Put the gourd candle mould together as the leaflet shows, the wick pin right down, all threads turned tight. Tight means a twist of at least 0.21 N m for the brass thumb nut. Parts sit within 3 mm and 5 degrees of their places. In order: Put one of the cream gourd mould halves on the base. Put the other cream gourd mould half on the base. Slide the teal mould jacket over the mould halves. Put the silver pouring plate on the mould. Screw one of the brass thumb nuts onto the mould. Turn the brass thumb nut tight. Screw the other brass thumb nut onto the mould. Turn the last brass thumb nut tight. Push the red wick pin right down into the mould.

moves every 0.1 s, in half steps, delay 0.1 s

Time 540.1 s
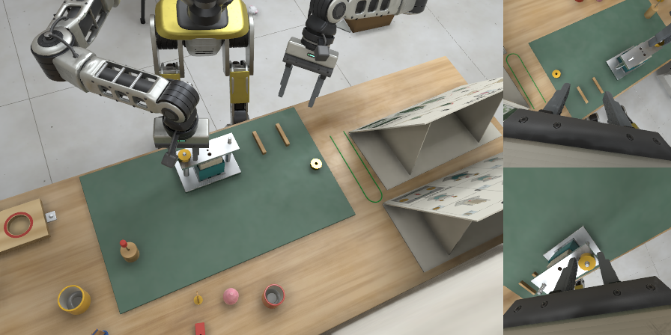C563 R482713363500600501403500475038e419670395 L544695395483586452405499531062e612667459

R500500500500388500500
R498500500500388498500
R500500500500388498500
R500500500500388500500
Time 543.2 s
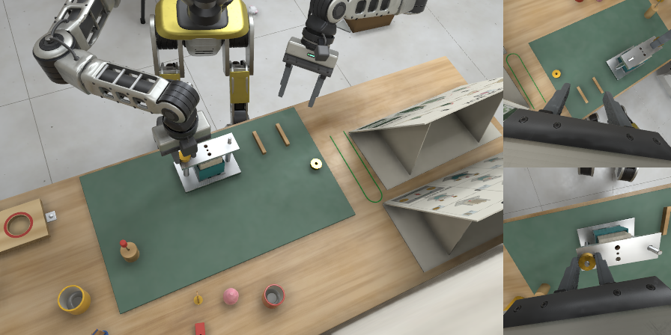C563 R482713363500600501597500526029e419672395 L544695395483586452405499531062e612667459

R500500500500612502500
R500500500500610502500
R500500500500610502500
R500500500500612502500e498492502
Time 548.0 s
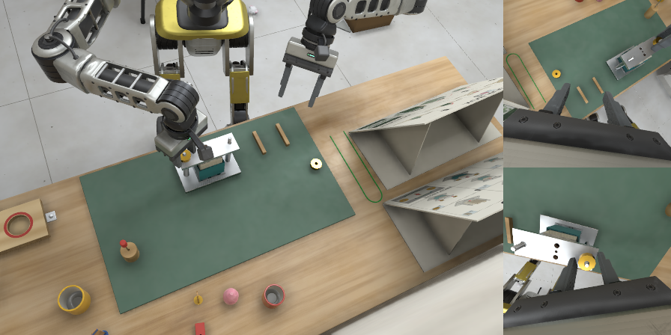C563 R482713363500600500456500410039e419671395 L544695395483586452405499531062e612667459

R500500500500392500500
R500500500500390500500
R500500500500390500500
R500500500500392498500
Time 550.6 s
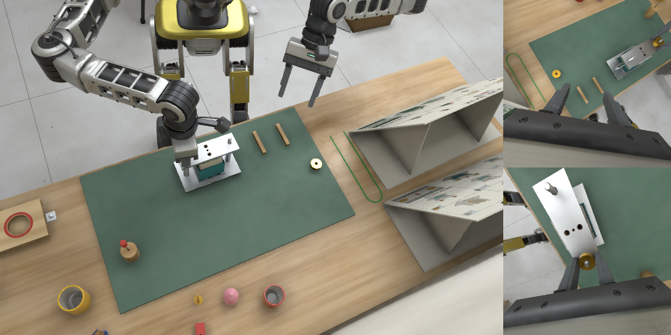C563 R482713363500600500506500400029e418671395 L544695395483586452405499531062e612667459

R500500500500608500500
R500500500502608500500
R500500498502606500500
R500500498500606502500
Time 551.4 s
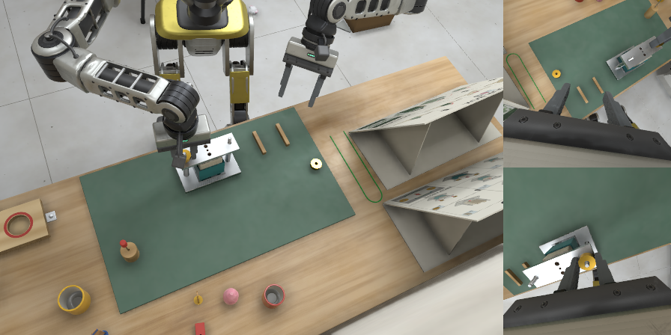C563 R482713363500600501400500493029e418670395 L544695395483586452405499531062e612666459

R500500498500608502500
R500500498500606502500
R500500498500604502500
R500500500500600500500
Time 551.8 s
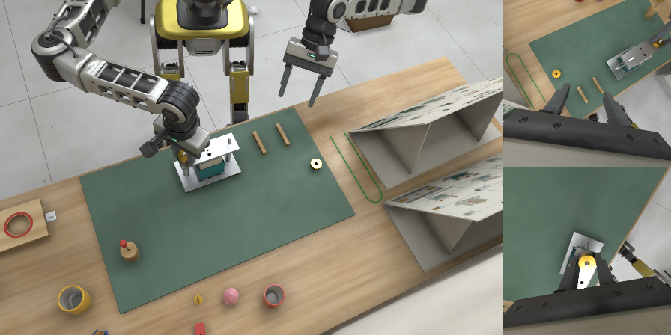C563 R481713363500600501424499565029e419670395 L544695395483586452405499531062e612666459

R500500500500594500500
R500500500500586500500
R500500500500574502500
R500500500500546502500
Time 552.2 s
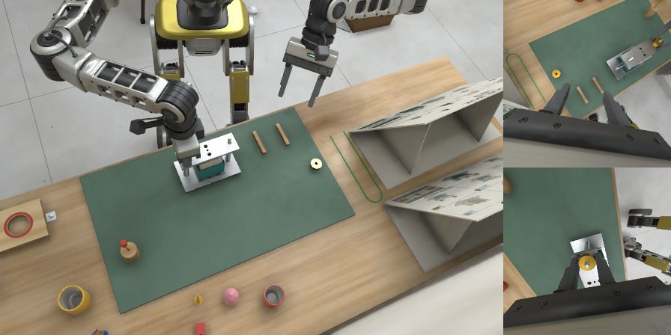C563 R481713363500600500476500597029e418670395 L544695395483586452405499531062e612666459

hold
hold
hold
R500500500500502500515
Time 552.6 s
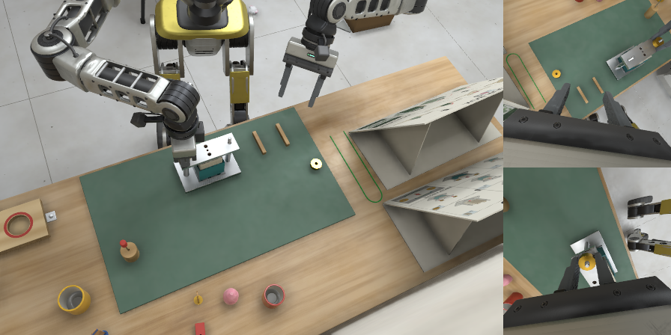C563 R482713363500600500482500598029e418670395 L544695395483586452405499531062e612666459

hold
hold
hold
R500498500 L502502498500500500490
R500492500 L504506497502498498500
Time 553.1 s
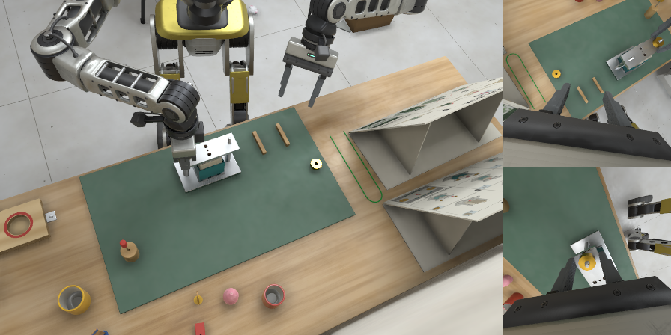C563 R482713363500600500483500599044e418670395 L544695395483586452405499531062e612667459

R498478500500498500500 L511518489508492497500
R496460498500492500500 L523536479517484496500
R487450494498478504500 L536554466527474495500
R473454491495458509500e493458507 L545566457533468494500
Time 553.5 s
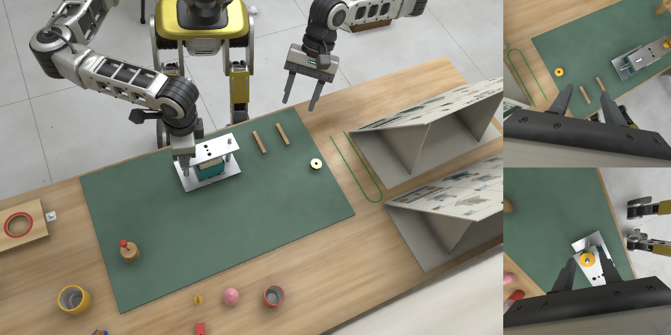C563 R481707362499600500479500598044e419666395 L548701391489590458403499523052e611667454

R459466487492436513500e480456512 L550574454537466494500
R450480484492420515500e470470513 L550576454539464497500
R446490481490412515500 L548576455536464500500
R446492479486410512500 L543574459532468500500
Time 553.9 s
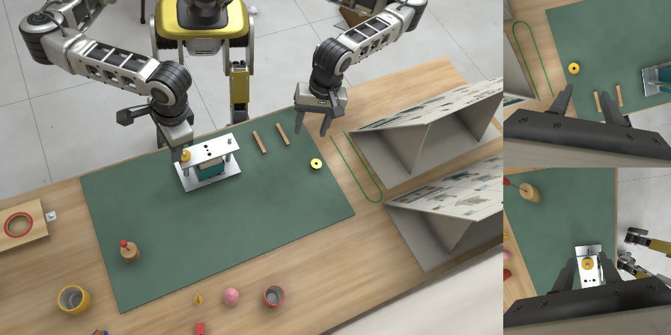C563 R472701359492599492435501576044e413659398 L558716381499599484400498497052e605670443

R448492480483408510500 L534564468526474501500
R450490478481408508500 L521550478518482502500
R452492478481408504500 L512536487510490501500
R454492480480408502500 L505520495
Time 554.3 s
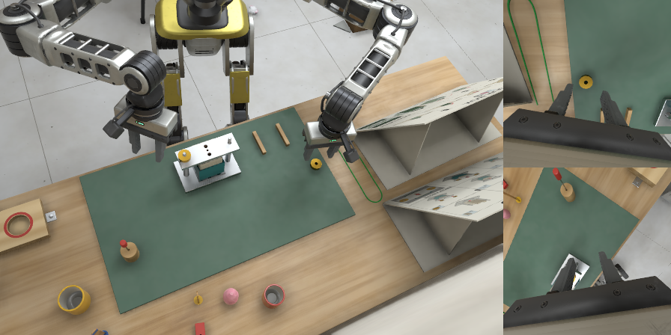C563 R461699355497597475402501518044e398661403 L565729375499600501402499480052e601675437

R454492482480408498500 L500506498
R456490485480408496500
R457490485483408492500
R457490487483408488500
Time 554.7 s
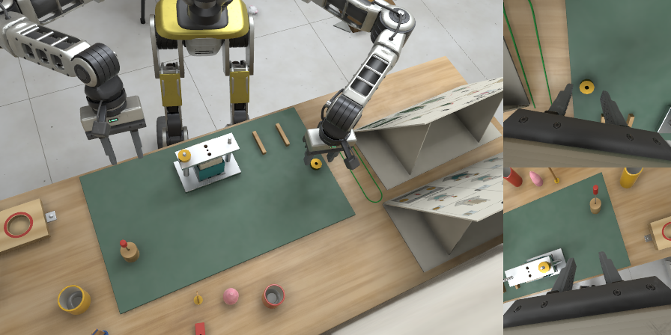C563 R451697351520592466412501453044e383667413 L565731375499600502402499479052e601675437

R461492489485416488500
R467492492487428488500 L500500500
R476494495491448491500
R486498496495470495500
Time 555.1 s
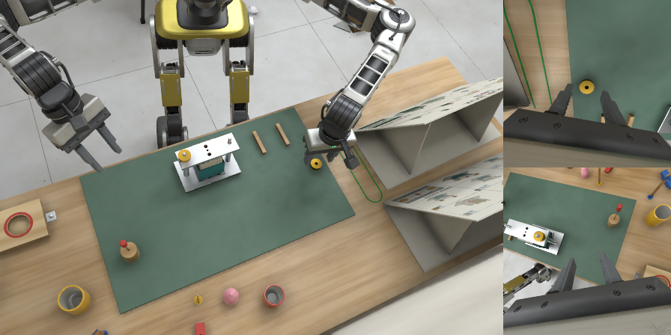C563 R443695349545586476452501412044e378672417 L565731375499600502402499479052e601675437

R494500499498486500500
hold
hold
R500500500500500500500
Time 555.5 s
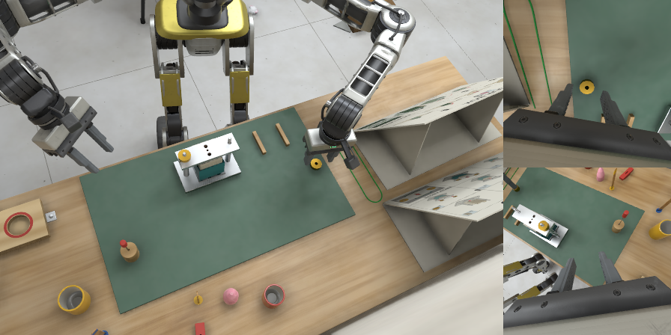C563 R442695349548585480461500408044e378672417 L565731375499600502402499479052e601675437

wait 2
L500502500
L500508500
L500518500498500498500
L500526500
L500526500498498500500
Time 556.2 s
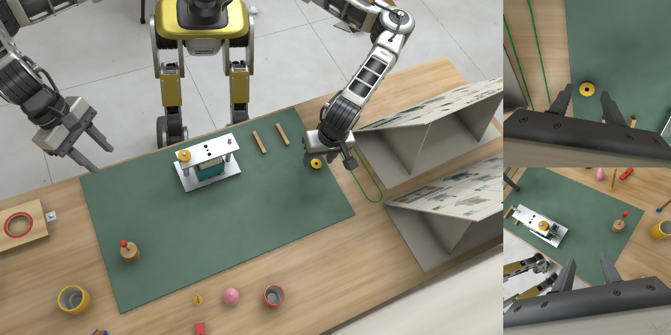C563 R442695349548585480460500408044e378672417 L565734375500600501402500479052e601676437

L500524500
L500518500
L500510500
hold
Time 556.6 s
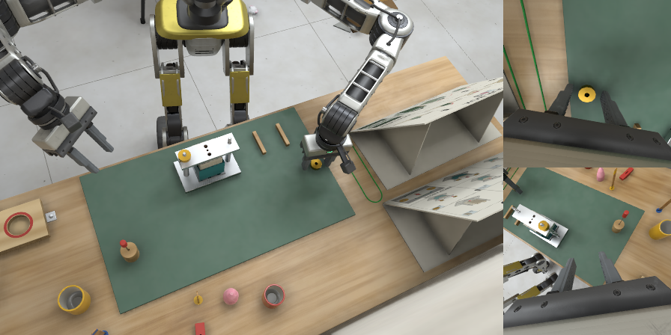C563 R442695349548585480460500408044e378672417 L565738375500600500402500479052e601678437

hold
L500500500500500500460
L500500500500500500460
L500500500500500500460
L500500500500500500490
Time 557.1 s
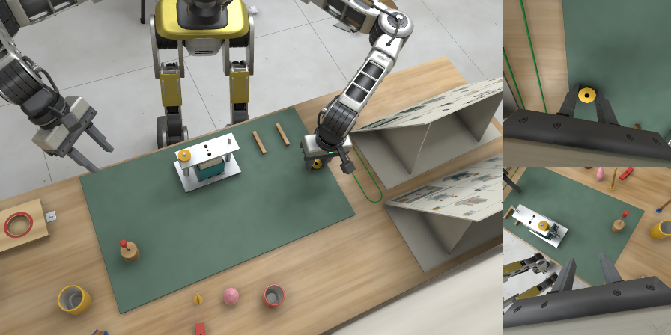C563 R442695349548585480460500408044e378672417 L565738375500600500402500479029e601678437

L500500500500500500490
L500500500500500500490
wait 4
L500494500
L498488500
L490474499500504500500
L476460499500508500500
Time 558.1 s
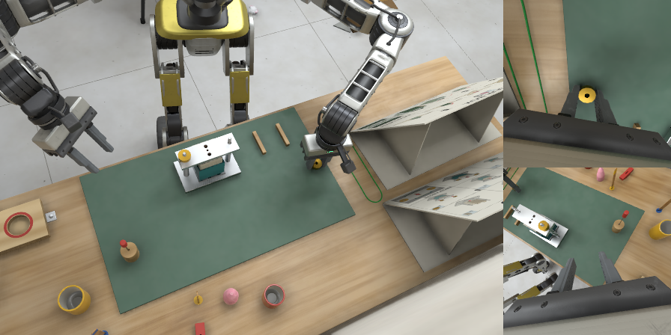C563 R442695349548585480460500408044e378672417 L565736375500600500402500479029e601677437

L454448499500512500500
L434444500500516500500
L417446500502520500500e466472464
L409450499502524500500e455470456
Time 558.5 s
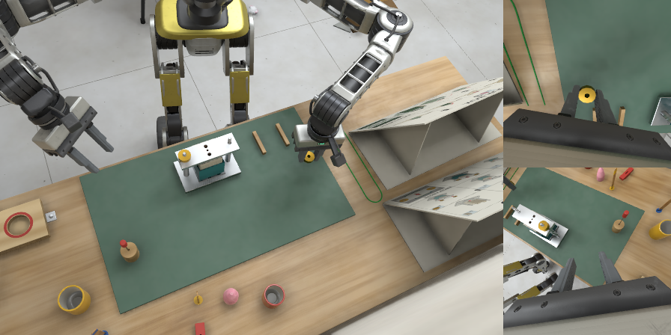C563 R442695349548585480460500408044e378672417 L554725375500600500401500489029e596672431

R500500500 L407450499502526502500
L407450499500524502500
L408448497500524502500
L405450499500524500500
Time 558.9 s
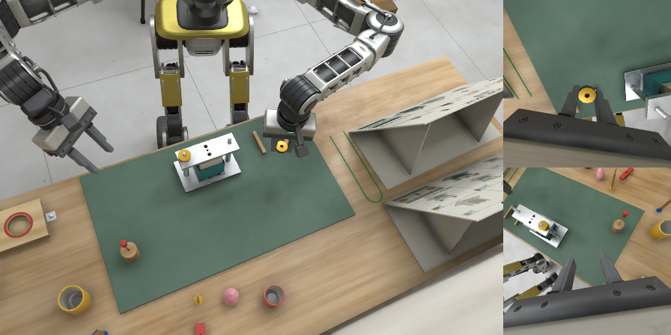C563 R442695349548585480460500408044e378672417 L534715375499600501400499507029e585666422

L407452499502524500500
L411454499500522500500
L424466499500520502500
L440482499500516502500
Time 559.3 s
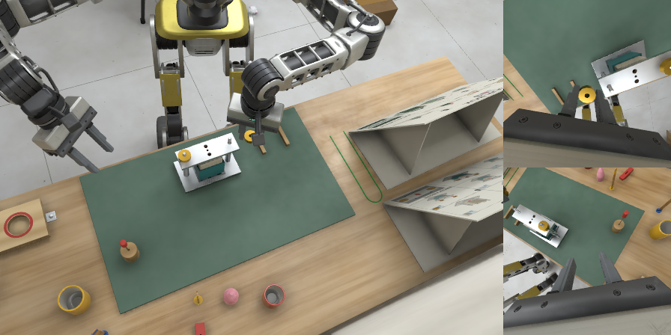C563 R442695349548585479460500408044e378672417 L515705374500600502403499524029e571661415

L464502500500510500500
L482514500500504500500
L494516499
L500510500
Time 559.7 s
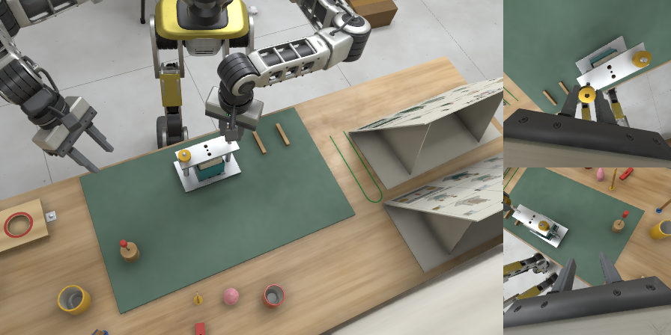C563 R442695349548585480460500408044e378672417 L507705374499600502405499530029e566662413

hold
hold
L500500500
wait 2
L500502500
L498502502496502500500
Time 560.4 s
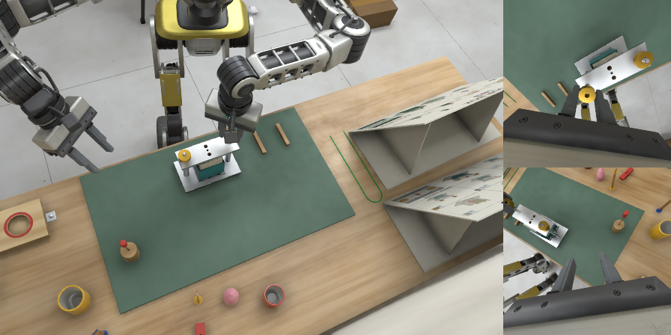C563 R442695349548585480460500408044e378672417 L508706374499600502405499530029e567662414

L498504502
L500508500498500500500
L500512500
L500512500
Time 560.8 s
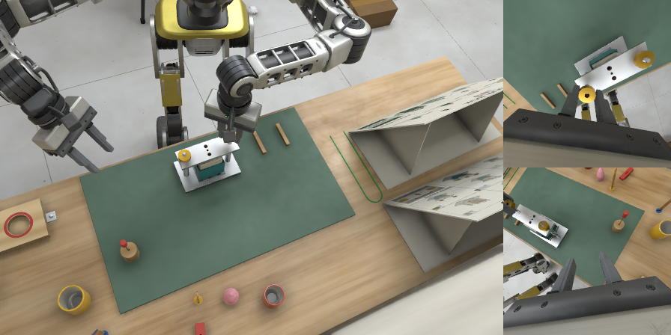C563 R442695349548585480460500408044e378672417 L507708374500600500405500531029e567663414

L500510500
L500510500
L500510500
L500510500
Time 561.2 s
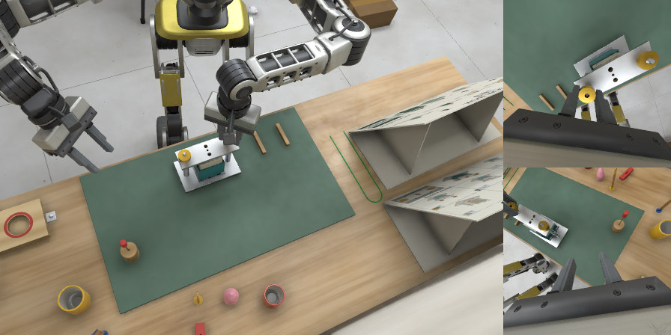C563 R442695349548585480460500408044e378672417 L507710374500600500405500531029e568664413

L500510500
L500510500
L500508500
L500504500
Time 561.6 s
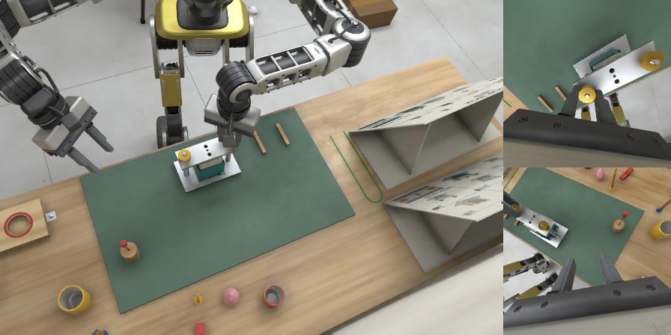C563 R442695349548585479460500408044e378672417 L507712375500600500405500531029e568665413

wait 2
L500504500500544500500
L500504500500590500500
L500504500500608500500
L500504500500610500500
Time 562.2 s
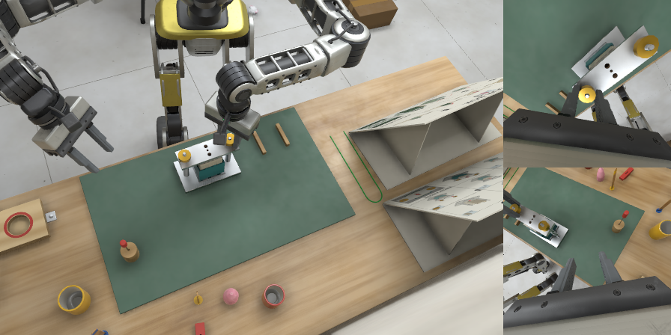C563 R442695349548585479460500408044e378672417 L507712375500600500425500566029e568666413

L500504500498612500500
L500504500498612500500
L500504500500610500500
L500504500500610500500
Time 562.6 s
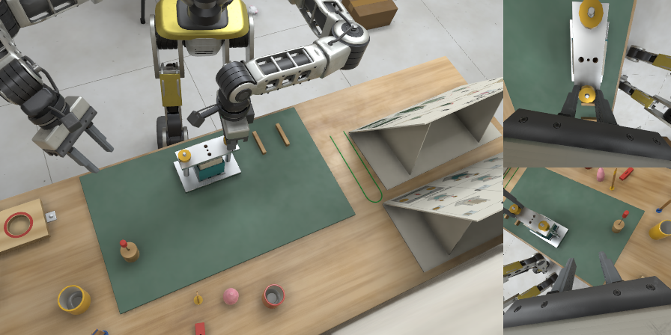C563 R442695349548585479460500408044e378672417 L507712375500600500495500600029e568667413

L500504500500612500500
L500504500500612500500
L500504500498610500500
L500504500498610500500
